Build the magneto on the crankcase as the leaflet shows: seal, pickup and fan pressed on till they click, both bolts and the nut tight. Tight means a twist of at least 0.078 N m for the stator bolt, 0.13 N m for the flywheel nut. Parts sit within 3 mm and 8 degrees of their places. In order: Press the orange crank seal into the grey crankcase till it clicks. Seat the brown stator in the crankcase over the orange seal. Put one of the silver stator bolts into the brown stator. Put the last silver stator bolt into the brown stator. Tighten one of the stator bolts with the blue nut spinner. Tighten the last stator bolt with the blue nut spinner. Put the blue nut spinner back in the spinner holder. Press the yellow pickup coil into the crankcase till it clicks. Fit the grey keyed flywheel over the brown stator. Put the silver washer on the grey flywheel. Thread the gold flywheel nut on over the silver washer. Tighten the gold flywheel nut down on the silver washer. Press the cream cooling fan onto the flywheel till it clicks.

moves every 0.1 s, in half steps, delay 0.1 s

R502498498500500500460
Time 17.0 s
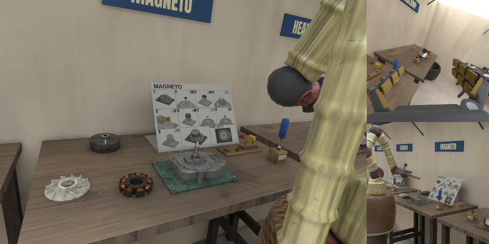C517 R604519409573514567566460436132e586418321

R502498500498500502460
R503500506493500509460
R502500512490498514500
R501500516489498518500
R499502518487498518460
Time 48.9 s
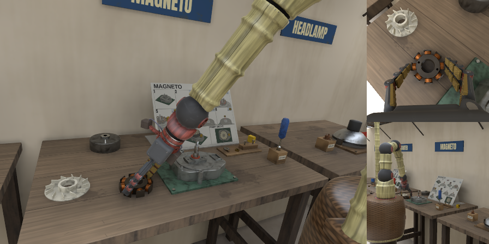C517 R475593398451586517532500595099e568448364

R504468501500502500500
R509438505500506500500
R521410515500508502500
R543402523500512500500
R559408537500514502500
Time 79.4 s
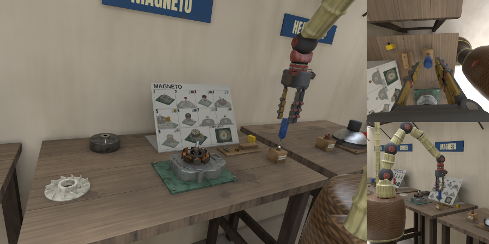C517 R608552465500600499545499411044e618413388

R504544497
R502536498
R502518498
hold
hold
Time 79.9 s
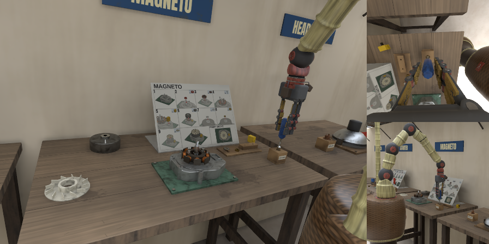C517 R608561465500600499545499410031e617416393

hold
hold
hold
R502470500
R502440498
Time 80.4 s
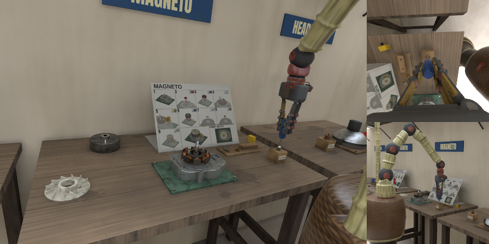C517 R608561465499600499545500411025e618415392

R497416496500496500500
R488412492500492500500
R462432482500486500500
R432460471500482500500
R414480462500476500500
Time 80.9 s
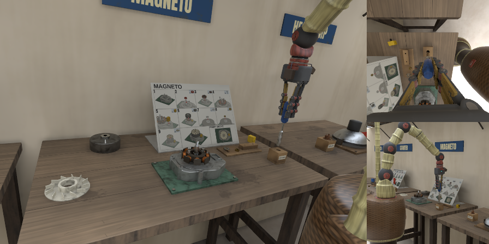C517 R602542463500600500551500414025e616409379

R406486459498472500500
R405486457498468502500
R407486457500468502500
R409486455500466502500
R407486455498464502500
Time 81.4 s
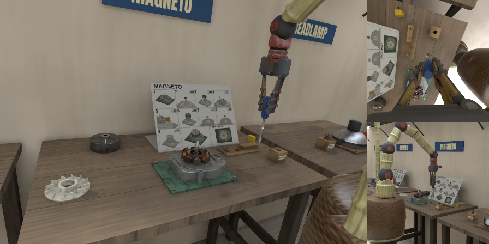C517 R576539452501600500573500431025e610407373

R405486457498464502500
R405486457498466502500
R405486457498466502500
R405486457498466502500
R407486457498468502500
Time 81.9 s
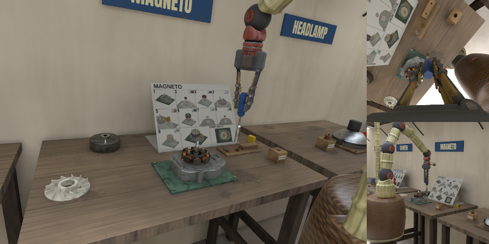C517 R553536442501600500590499456025e603408371

R408486459501470504500
R412490458501472504500
R421496463498476502500
R447512475498484502500
R473526486498490502500
